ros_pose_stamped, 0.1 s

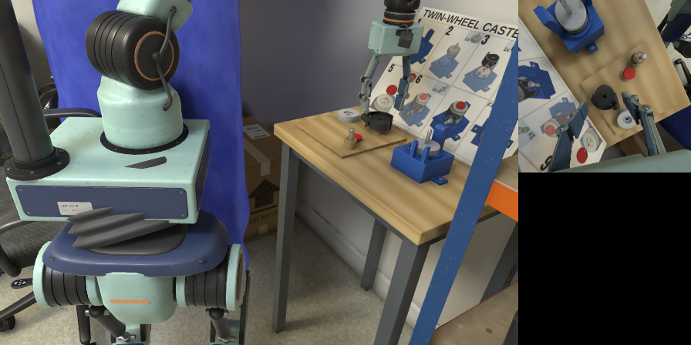R 295 -494 904, 0 0 -100, -20 98 0, 76. Base. Camera -595 -193 1250, 85 -1 -52, 0 -100 2
pose: {position: {x: 0.2949, y: -0.4940, z: 0.9038}, orientation: {x: -0.100, y: 0.995, z: -0.002, w: 0.001}}
gripper: {position: 0.0763}
base: {forward: 0.0000, left: 0.0000, turn_left: 0.000}

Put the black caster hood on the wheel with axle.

pose: {position: {x: 0.2924, y: -0.4944, z: 0.8854}, orientation: {x: -0.116, y: 0.993, z: -0.001, w: 0.000}}
base: {forward: 0.0001, left: 0.0000, turn_left: 0.000}
